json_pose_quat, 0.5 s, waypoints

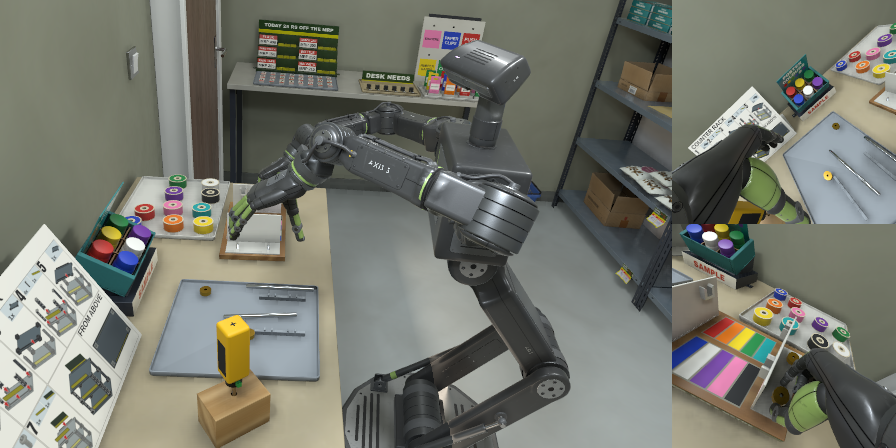R 542 -229 889, -4 26 -96, 99 16 0, 15, tips 16 26 124, 15 69 125, 6 43 74, -10 40 66, -21 39 60. L 449 331 1128, 1 0 -100, -100 -1 -1, 96, tips 15 12 123, 21 -106 124, 4 -106 125, -13 -107 122, -28 -104 102. Base. Camera 303 1178 1652, 2 -87 -50, -99 -8 9
{"right": {"position": [0.542, -0.229, 0.889], "rotation": [0.102, -0.643, -0.755, -0.086], "gripper": 0.015, "thumb": [0.016, 0.026, 0.124], "index": [0.015, 0.069, 0.125], "middle": [0.006, 0.043, 0.074], "ring": [-0.010, 0.040, 0.066], "little": [-0.021, 0.039, 0.060]}, "left": {"position": [0.449, 0.331, 1.128], "rotation": [0.002, -0.710, 0.704, -0.004], "gripper": 0.096, "thumb": [0.015, 0.012, 0.123], "index": [0.021, -0.106, 0.124], "middle": [0.004, -0.106, 0.125], "ring": [-0.013, -0.107, 0.122], "little": [-0.028, -0.104, 0.102]}, "base": [0.000, 0.000, 0.000]}

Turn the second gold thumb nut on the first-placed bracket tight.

{"right": {"position": [0.529, -0.234, 0.890], "rotation": [0.102, -0.643, -0.754, -0.081], "gripper": 0.016, "thumb": [0.014, 0.025, 0.124], "middle": [0.006, 0.044, 0.074], "little": [-0.021, 0.039, 0.059]}, "left": {"position": [0.449, 0.332, 1.127]}, "base": [0.000, 0.000, 0.001]}
